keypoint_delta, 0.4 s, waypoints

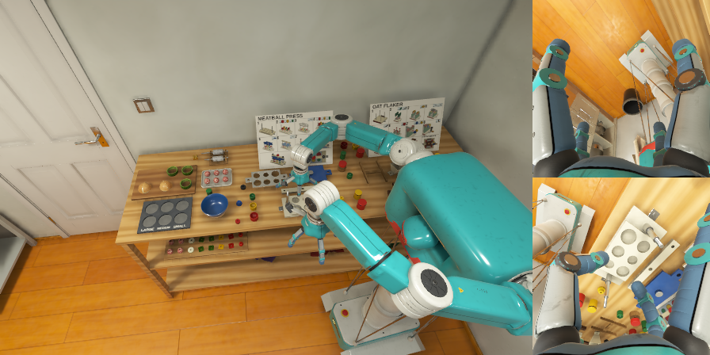R 106 987 774, 0 100 1, 10 -1 100, 40, tips 0 -27 123, 95 0 110, 0 27 123, -96 0 108. L 115 792 424, 0 100 0, -22 0 97, 126, tips 0 73 123, 73 0 123, 0 -73 123, -73 0 123. Base. Camera 1211, -3 76 65, 100 4 0

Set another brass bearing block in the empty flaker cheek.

R499502503501499504500500495t500500501i501500499m500499500r501500501 L498501503501500501502500501 B391509453
